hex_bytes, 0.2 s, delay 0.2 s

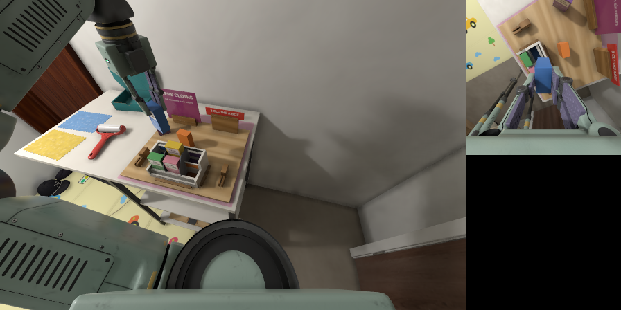R -217 240 367, 1 100 0, 66 0 75, 27. Base. Camera 501, 0 78 63, 100 0 0

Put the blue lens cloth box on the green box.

85A79C89B7F07F465ACA4800800800
